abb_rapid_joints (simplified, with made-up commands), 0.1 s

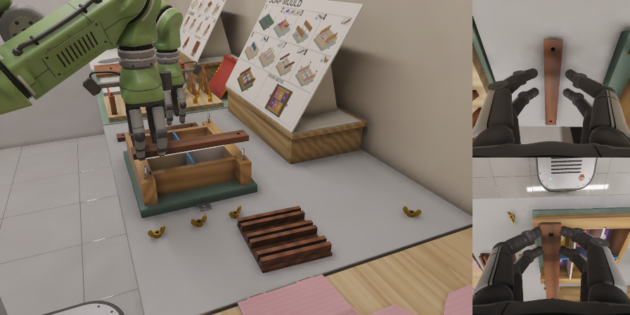R joints -17 -30 38 108 111 158 39, 335 -120 119, 0 0 -100, 0 100 0, 25, tips 18 -21 146, 18 21 146, -18 20 146, -18 -21 146. L joints 3 -20 54 62 140 119 -134, 455 217 47, 0 0 -100, -1 -100 0, 43, tips 19 29 146, 18 -29 147, -18 -29 147, -18 29 147. Torso joints 790. Base. Camera 256 -749 407, 33 83 -45, 93 -38 -1
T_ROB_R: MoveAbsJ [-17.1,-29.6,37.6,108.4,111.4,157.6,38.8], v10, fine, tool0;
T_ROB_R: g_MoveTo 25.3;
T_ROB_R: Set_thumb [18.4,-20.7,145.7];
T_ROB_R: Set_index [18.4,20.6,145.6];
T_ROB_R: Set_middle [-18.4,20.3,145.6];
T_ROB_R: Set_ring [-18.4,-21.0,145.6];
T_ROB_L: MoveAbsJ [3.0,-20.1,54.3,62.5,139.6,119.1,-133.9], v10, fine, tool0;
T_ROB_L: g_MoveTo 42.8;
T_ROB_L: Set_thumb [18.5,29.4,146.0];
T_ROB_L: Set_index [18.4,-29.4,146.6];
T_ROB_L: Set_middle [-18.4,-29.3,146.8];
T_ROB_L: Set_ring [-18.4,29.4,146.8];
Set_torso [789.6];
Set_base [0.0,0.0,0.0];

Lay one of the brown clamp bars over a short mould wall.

T_ROB_R: MoveAbsJ [-14.9,-30.0,37.0,109.0,112.4,156.5,37.6], v100, fine, tool0;
T_ROB_R: g_MoveTo 10.6;
T_ROB_R: Set_thumb [18.4,5.2,134.1];
T_ROB_R: Set_index [18.4,-16.6,126.0];
T_ROB_R: Set_middle [-18.4,-16.8,126.1];
T_ROB_R: Set_ring [-18.4,16.0,126.1];
T_ROB_L: g_MoveTo 42.6;
T_ROB_L: Set_thumb [18.5,29.5,146.0];
T_ROB_L: Set_index [18.4,-29.2,146.5];
T_ROB_L: Set_middle [-18.4,-29.1,146.7];
T_ROB_L: Set_ring [-18.4,29.1,146.7];
Set_base [-0.1,0.1,0.0];
